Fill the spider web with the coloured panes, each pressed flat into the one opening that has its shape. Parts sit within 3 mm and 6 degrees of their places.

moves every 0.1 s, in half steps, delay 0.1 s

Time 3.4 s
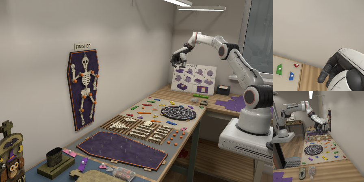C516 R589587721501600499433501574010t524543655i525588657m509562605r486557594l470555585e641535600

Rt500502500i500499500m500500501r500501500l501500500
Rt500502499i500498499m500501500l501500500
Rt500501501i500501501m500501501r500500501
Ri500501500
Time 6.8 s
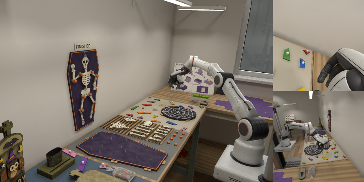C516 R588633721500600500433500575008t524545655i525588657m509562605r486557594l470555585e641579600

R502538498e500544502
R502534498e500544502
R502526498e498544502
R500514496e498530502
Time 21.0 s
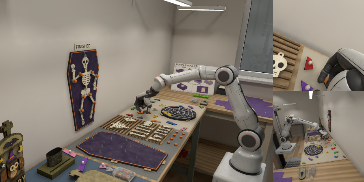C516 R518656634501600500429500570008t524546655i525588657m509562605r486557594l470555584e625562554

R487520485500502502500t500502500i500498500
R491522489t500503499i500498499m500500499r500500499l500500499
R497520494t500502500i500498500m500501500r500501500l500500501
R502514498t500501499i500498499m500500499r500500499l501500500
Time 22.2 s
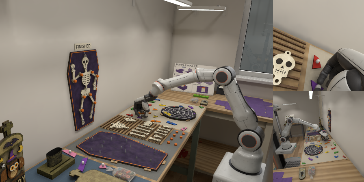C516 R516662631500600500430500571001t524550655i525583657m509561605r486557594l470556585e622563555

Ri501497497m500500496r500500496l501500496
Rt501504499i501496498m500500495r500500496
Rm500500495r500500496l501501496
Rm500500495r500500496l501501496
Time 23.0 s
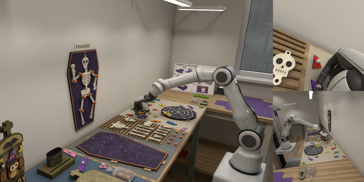C516 R516663631500600500430500571000t524552654i526581656m509562595r486557585l470557576e622563555

R502478500m500501496r500501496l500501497
R502460500
R506452501500504500500m500502498r499502498l500501498
R520452504500516500500
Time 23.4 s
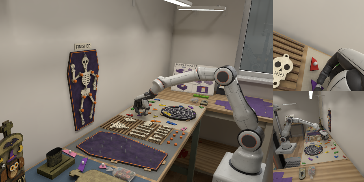C516 R516657631500600500430500572000t524552654i526581656m509563591r486558581l469558573e624562554

R535460511498530500500
R554472517498546500500m500501499r500502499
R568488522500560498500
R576496523500568498500
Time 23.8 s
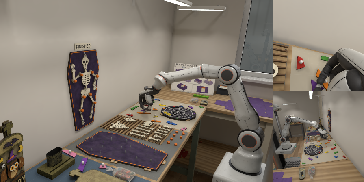C516 R525650634499600499452500588000t524552654i526581656m509564589r486561580l469559572e628560551

R576500523502568498500
R581500525502570496500
R577500525500568496500
R577500525500568496500
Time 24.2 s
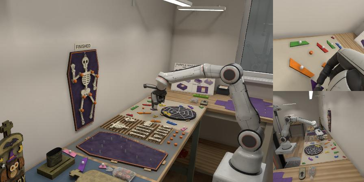C516 R541649639498600500501500600000t524552654i526581656m509564589r486561579l469559572e629558549

R579502525500568496500
R578502523498568496500
R578502523498568496500
R579502525498568496500
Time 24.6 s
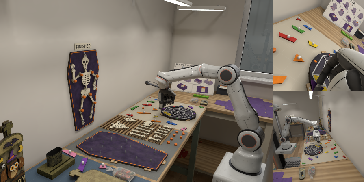C516 R557649645498600500550501587000t524552654i526581656m509564589r486561579l469559572e627560552

R579502525498570496500
R580502523498570496500
R578502523498568496500
R579504525498568496500
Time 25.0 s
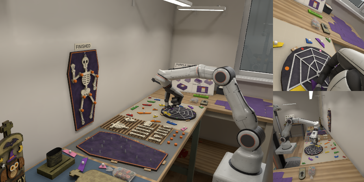C516 R574649651498600500586501551000t524552654i526581656m509564589r486561579l469559572e624564560

R577510525498568496500
R574518522498564498500
R568522520498558498500
R549520514498544498500
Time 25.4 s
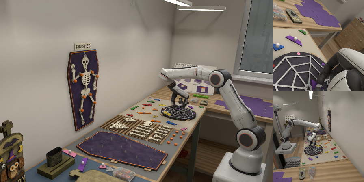C516 R589652656499600500600501504000t524552654i526581656m509564589r486561579l469559572e623570570

R529516510498526498500
R514508503500512498500
hold
hold
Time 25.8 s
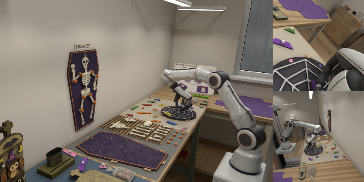C516 R595655658500600500599500486000t524552654i526581656m509564589r486561579l469559572e623574576

hold
R504504498500498498500
R506510497502496498500
R504514498502498498500
R502512498
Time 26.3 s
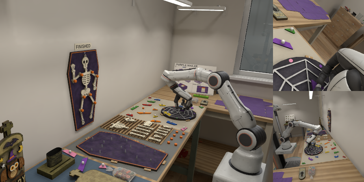C516 R596656658501600500599499488000t524552654i526581656m509564589r486561579l469559572e623574576

R500512498
R502510498
R502512498
R502512498
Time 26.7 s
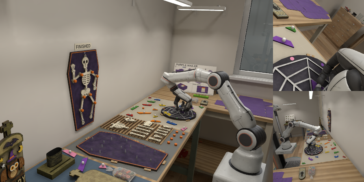C516 R596659658502600500599498488000t524552654i526581656m509564589r486561579l469559572e623575576

R500508500
hold
hold
R500502498t501502500
R500498498t500501500i500499500
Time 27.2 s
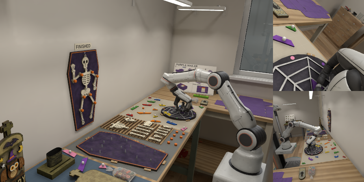C516 R596660658501600501599499487000t524553653i526581655m509564589r486561579l469559572e623575576

R502498500t500499500i500501500
Rt500499500
Rt500498500i500502500
R502498498t500497500i500503500
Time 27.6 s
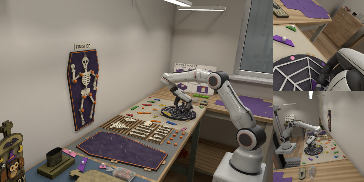C516 R596660658501600500599499488001t524551653i526582655m509564589r486561579l469559572e623575576

Rt500497500
Rt500497500
hold
Rt500499500
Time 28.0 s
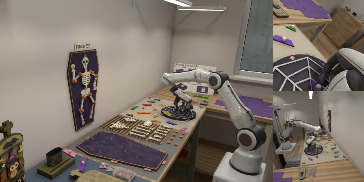C516 R596660658501600500599499488005t524548653i526585655m509564589r486561579l469559572e623574576

hold
R502490500i499501500m500498505r500499502l500499502
R502480498t500499501i499502501m500499508r500499505l501497508
R502464496m500499508r500495507l500499506
R499456490500502500500m500500509r500498509l501499504
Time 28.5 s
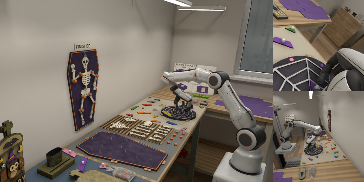C516 R596657658501600500599499488007t524547654i525587656m509563595r486560583l469557577e623574576

R493456470500508500500t500499501m500500504r500500505l501498504
R489464447500516500500m500500503r500500506l501498504
R483478419500526500500m499500503r500500503l501499505
R479492395498534500500r500500503
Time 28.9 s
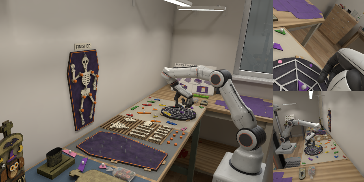C516 R594648650501600501598499479008t524546655i525587656m509563601r486558592l470555582e624571572

R476498388498534500500m500500503r500500502
R476500386498536500500m500500502
R476500384498536500500m500500502
R478500385496536500500
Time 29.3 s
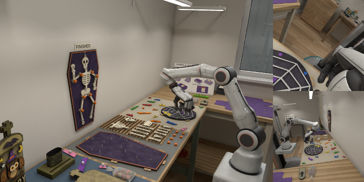C516 R589648626501600502589500454008t524546655i525588657m509562604r486557594l470555584e627565563

R478504384496536500500m500500501
R478510385496538500500
R478518391496534500500
R481524403496530500500
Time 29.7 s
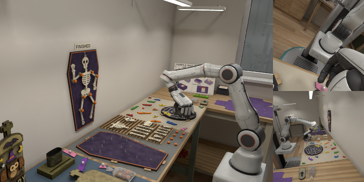C516 R584650602502600502574500432008t524546655i525588657m509562605r486557594l470555584e630560554

R485522425496524502500
R492514455496516502500
R498506478
hold
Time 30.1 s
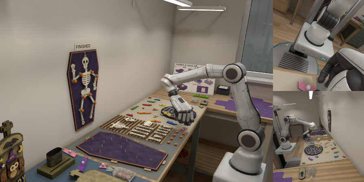C516 R582654588502600501563500422008t524546655i525588657m509562605r486557594l470555584e633557549

hold
hold
R507508505
R511516509500502502500
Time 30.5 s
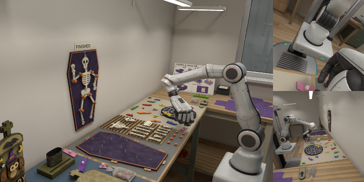C516 R582654587501600500563499422008t524546655i525588657m509562605r486557594l470555584e633557549

R517522513
R517522513t500502500i500498500
R513522511500502500500t501502499i501498499m500500499r500500499l500500499
R507518505t500502500i500498500m500500501l500501500
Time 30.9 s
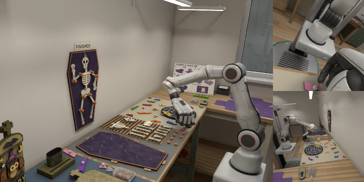C516 R585659590501600500562500421007t524547655i525587657m509562605r486557594l470555584e633557550

R504512500m500500501
R502506498t500502499i500497499m500500498r499500498l500501498
R502502500t500499500i500499500m500501500r499500500l500500501
Rt500502499i500497499m500500499r500500499l501500500
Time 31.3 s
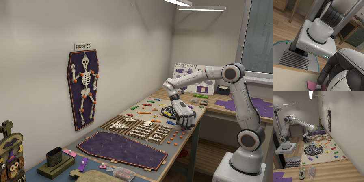C516 R585662591501600500561500421004t524548654i525585656m509561604r486557592l470556583e633558551

Rt500501501i500499501m500500502r500500502l501499501
Rt500501500i500499500m500500501r500500501
Ri500499500
Rt500504500i501495500
hold
Rt500504500i500495500
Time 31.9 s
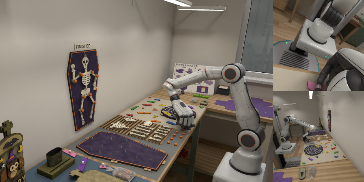C516 R585662591501600500561500421000t524551654i526582657m509561605r486557594l470555584e633558551

Rt500500499i500499499
Rt500502499i500497498m500500498r500500498l500501498
Rt501503498i501496497m500499495r500500496l501500496
Rr500500496l501501496
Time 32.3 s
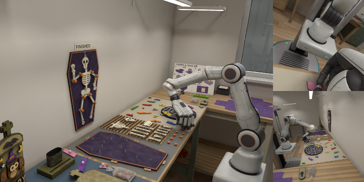C516 R585662591501600500561500421000t524551654i526580656m509562604r486557593l470556583e633558551

Rt501504498m500500495r500500496l501501496
Rm500500495r500500496l501501496
Rr500501496
Rm500500496r500501496l500501497
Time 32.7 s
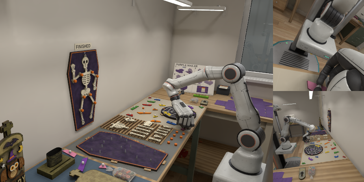C516 R585662591501600500561500421000t525552654i526580656m509561597r486557587l470557578e633558551

Rm500500496r500501496l500501497
R500490500
R500478500m500501496r499501496l500501497
R502464500500498500500
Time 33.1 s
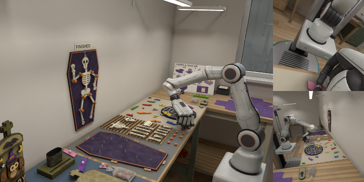C516 R585660591501600500561500421000t525552654i526580656m509561593r486558583l470558575e633558551

R504454504500496500500
R506452524500486500500m500502498r500502499l500501499
R510460545500474500500
R515476575500458500500
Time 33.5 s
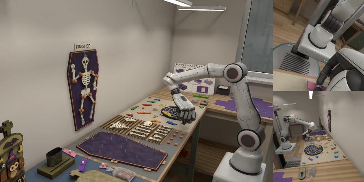C516 R586651594500600500567500426000t525552654i526580656m509563589r486559580l469559573e635557550

R521490597500444498500t500504499r499502499
R522498609502438498500
R524500612504436498500
R524502614504434498500
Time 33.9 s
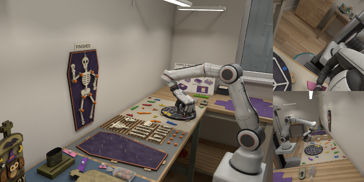C516 R589649615500600499591500459000t524552654i526580656m509564589r485561579l469560572e631560555

R524500614504432500500
R522500613504434500500
R522498613504434500500
R524502614504434500500
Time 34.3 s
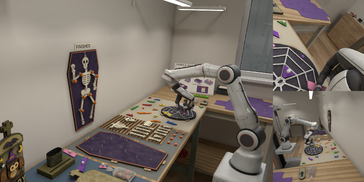C516 R593649639500600498600500507000t524552654i526580656m509564589r485561579l469560572e630562559

R524504612504434502500
R523512606506436501500
R521518597506442501500
R514516569506458501500
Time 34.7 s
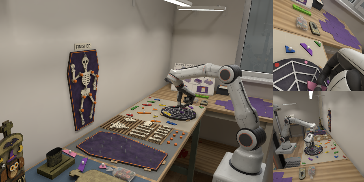C516 R598651663500600498585501552000t524552654i526580656m509564589r485561579l469560572e633562562

R510512543506474501500
R504504520
R502500504504496502500
hold
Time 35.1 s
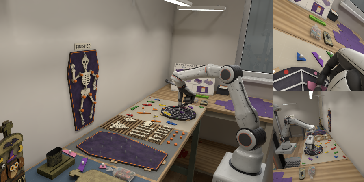C516 R599654671500600499576500565000t524552654i526580656m509564589r485561579l469560572e635562564

hold
R500506500500502502500
R500514500498502502500
R500520498498500502500
